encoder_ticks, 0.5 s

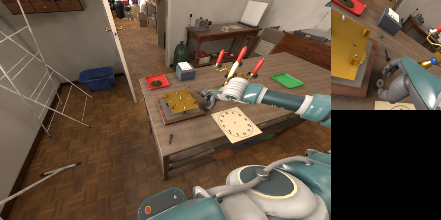R joints 42 97 -56 121 -125 52 -120, 444 -413 887, 0 0 -100, 94 -34 0, 36, tips 15 22 124, 24 72 125, 6 73 125, -10 40 66, -22 39 59. Torso joints 639. Base. Head -20 50. Camera 124 -32 1356, 60 -22 -77, -34 -94 0
2525,3151,1411,3420,625,2645,684,36,15,22,124,24,72,125,6,73,125,-10,40,66,-22,39,59,639,0,0,2048,1821,2618

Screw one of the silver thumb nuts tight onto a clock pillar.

2506,3135,1390,3407,580,2620,711,36,15,21,124,24,72,125,6,73,125,-10,40,66,-21,39,59,640,0,0,2048,1821,2617
